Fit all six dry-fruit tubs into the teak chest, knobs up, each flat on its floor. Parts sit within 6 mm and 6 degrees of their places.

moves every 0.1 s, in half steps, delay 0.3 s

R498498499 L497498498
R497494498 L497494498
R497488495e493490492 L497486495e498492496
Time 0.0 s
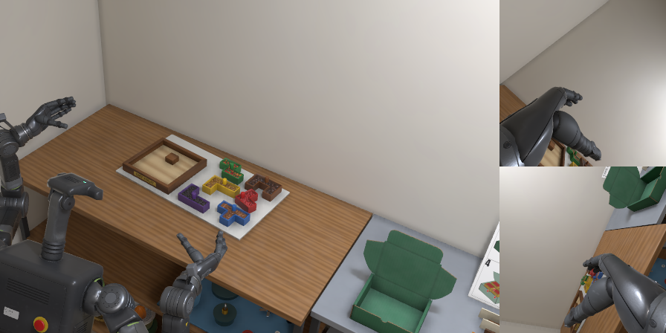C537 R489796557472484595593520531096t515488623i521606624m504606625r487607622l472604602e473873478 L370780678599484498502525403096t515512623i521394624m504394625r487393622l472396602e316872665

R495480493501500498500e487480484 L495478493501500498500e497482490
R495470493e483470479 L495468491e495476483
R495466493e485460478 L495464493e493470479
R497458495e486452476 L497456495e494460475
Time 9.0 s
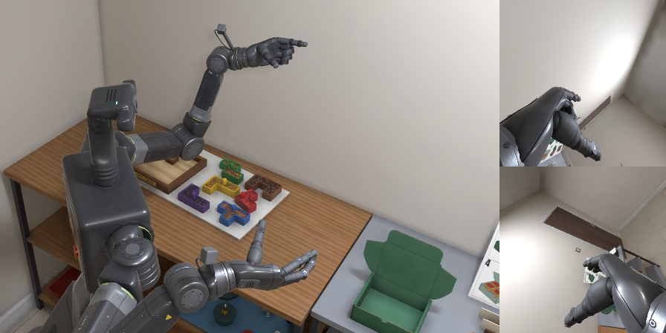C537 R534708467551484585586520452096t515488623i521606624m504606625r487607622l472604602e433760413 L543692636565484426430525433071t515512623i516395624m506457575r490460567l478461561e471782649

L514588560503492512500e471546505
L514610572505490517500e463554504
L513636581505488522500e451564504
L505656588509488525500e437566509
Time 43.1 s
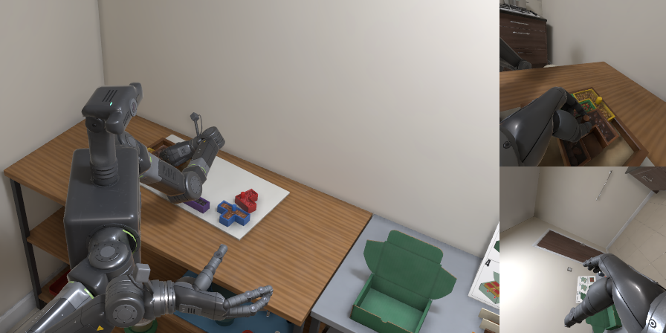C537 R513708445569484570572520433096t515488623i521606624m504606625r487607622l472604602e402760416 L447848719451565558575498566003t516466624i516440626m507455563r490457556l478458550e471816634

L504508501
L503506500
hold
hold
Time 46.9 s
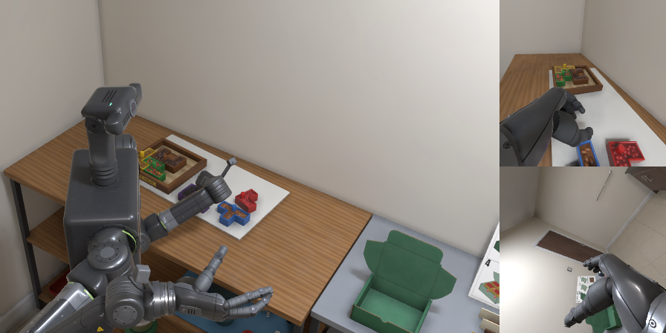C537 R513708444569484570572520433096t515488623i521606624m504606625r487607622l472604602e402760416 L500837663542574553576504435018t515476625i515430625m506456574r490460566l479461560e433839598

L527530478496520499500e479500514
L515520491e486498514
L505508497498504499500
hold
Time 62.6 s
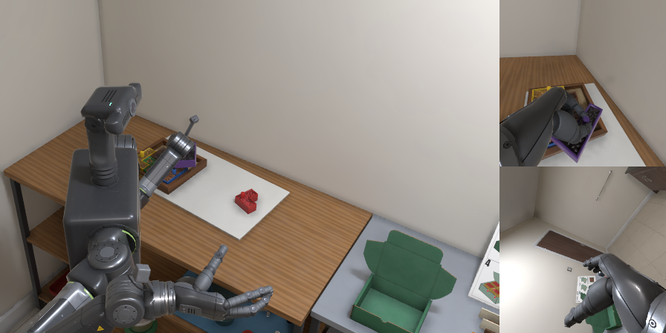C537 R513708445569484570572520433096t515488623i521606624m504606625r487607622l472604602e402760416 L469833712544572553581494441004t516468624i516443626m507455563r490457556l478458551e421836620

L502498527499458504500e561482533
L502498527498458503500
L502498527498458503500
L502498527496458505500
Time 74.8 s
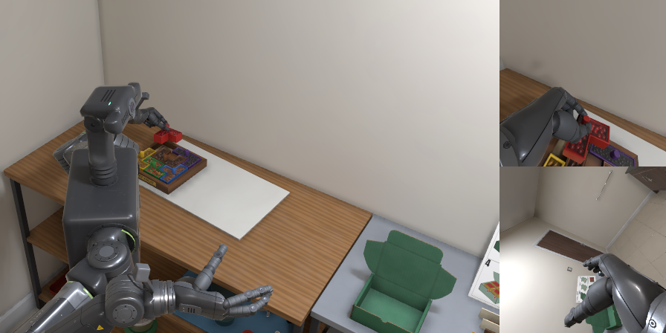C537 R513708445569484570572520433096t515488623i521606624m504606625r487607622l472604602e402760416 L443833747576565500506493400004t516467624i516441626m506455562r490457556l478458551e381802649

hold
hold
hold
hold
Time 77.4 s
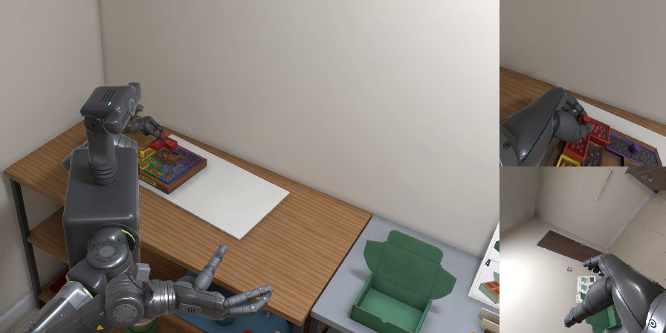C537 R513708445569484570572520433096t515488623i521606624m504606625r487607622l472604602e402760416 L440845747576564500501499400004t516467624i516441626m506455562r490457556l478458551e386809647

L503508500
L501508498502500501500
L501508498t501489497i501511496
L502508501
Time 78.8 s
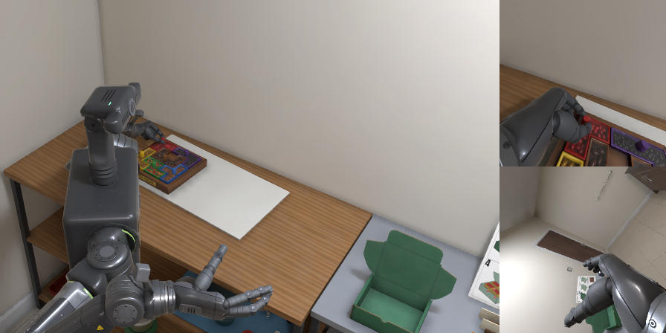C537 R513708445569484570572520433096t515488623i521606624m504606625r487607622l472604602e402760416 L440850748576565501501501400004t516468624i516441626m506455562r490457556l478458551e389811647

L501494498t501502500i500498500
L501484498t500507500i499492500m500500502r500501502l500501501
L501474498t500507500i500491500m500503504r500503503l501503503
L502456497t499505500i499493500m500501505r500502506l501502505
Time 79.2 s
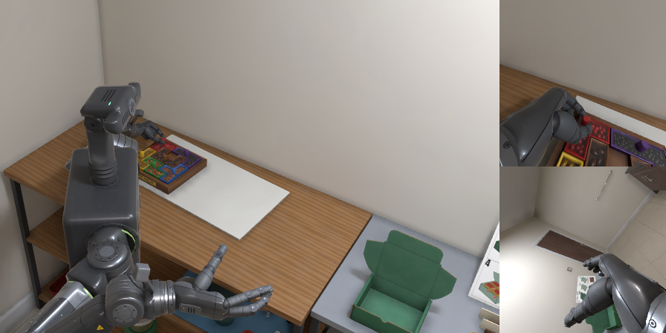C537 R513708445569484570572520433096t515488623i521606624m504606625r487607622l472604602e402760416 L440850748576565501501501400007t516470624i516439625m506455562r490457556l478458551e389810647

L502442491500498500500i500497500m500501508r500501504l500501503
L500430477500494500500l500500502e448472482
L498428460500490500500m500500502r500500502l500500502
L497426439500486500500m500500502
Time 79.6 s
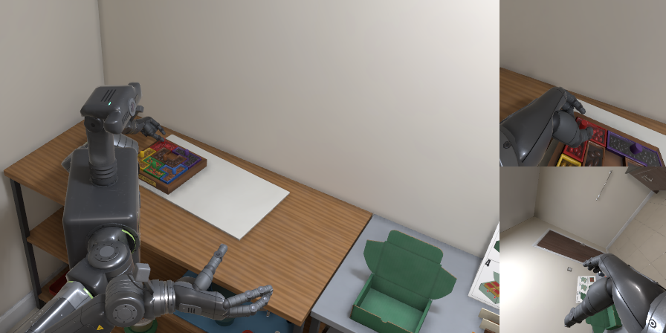C537 R513708445569484570572520433096t515488623i521606624m504606625r487607622l472604602e402760416 L440844748576565501501501400018t515476624i515431626m507457567r490460560l479461555e386809647

L495428425500482500500m500500502r500500502
L497428414500478500500r500500502l500500502
L498432412498478499500m500500502r500500502
L496448411498476499500r500500502
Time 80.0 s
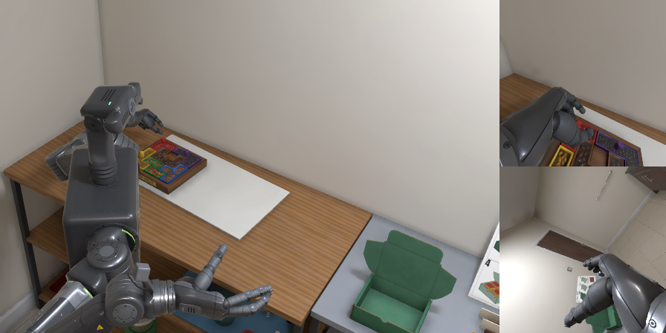C537 R513708445569484570572520433096t515488623i521606624m504606625r487607622l472604602e402760416 L439830739575566508509501400018t515477624i515430626m507457572r490459563l478461557e375804641

L495466412498476499500r500500502l501500501
L495484412500478497500
L497494414498478499500
L498502422500480500500
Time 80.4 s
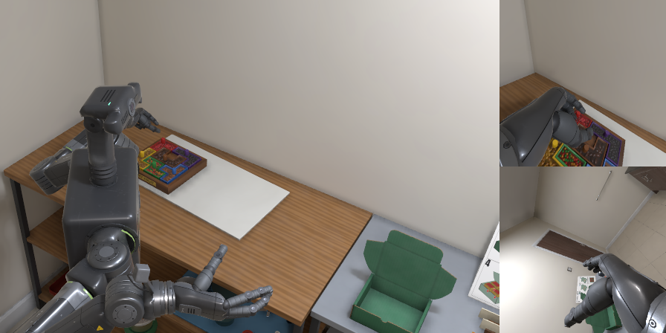C537 R513708445570484570572520433096t515488623i521606624m504606625r487607622l472604602e402760416 L437818722573566520526501403018t515477624i515430626m507457574r490459565l478461559e367805627

L500502432500482500500
L500504452498488499500
L501502470497494500500
L501502488497498500500
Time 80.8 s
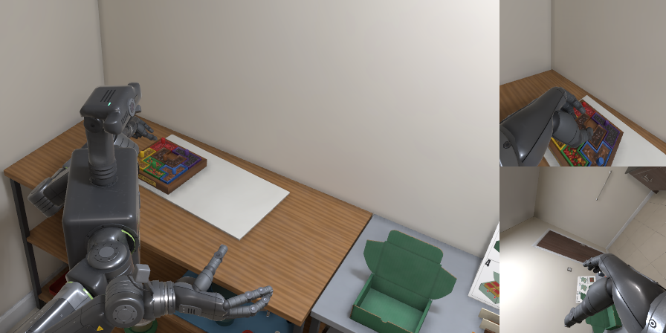C537 R513708445570484570572520433096t515488623i521606624m504606625r487607622l472604602e402760416 L436817706569565531540502408018t515477624i515430626m507457574r490459566l479461559e369814610

hold
hold
hold
hold
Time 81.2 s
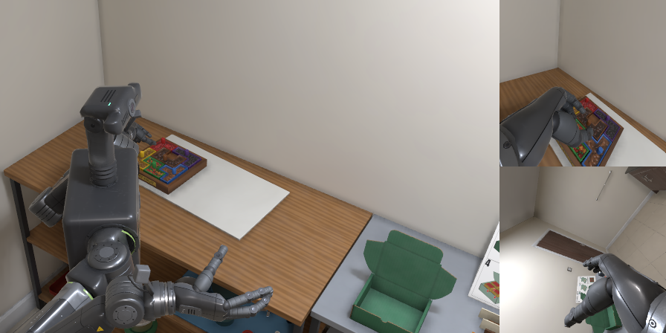C537 R513708445569484570572520433096t515488623i521606624m504606625r487607622l472604602e402760416 L435817700568565534544501410018t515477624i515430626m507457574r490459566l479461559e371817603

hold
hold
L502502504
hold
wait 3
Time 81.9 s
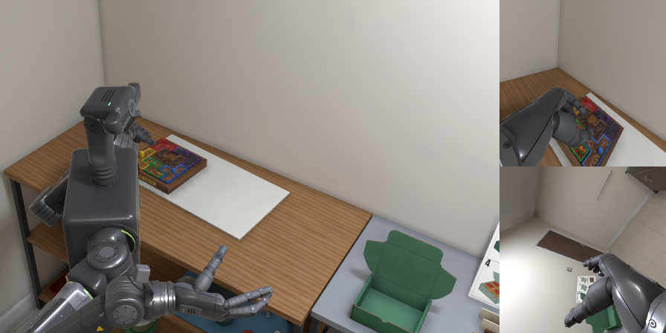C537 R513708445569484570572520433096t515488623i521606624m504606625r487607622l472604602e402760416 L435817700568565534544500410018t515477624i515430626m507457574r490459566l479461559e371817603

hold
hold
hold
hold
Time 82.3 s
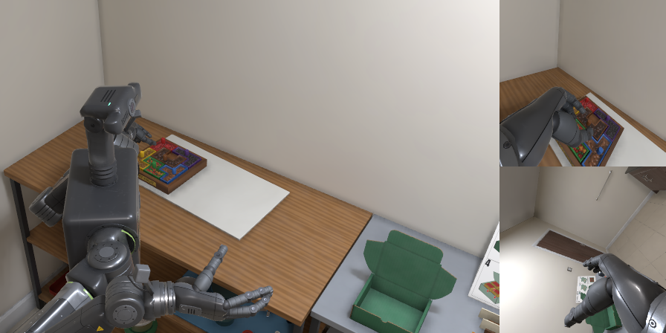C537 R513708445569484570572520433096t515488623i521606624m504606625r487607622l472604602e402760416 L435817701568565534544500410018t515477624i515430626m507457574r490459566l479461559e372817603

hold
hold
hold
hold
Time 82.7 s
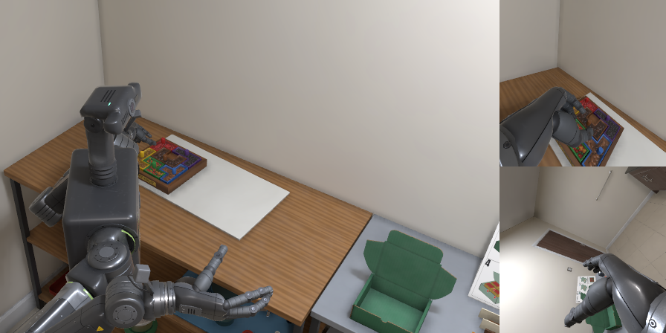C537 R513708445569484570572520433096t515488623i521606624m504606625r487607622l472604602e402760416 L435817701568565534544500410018t515477624i515430626m507457574r490459566l479461559e372817603

done
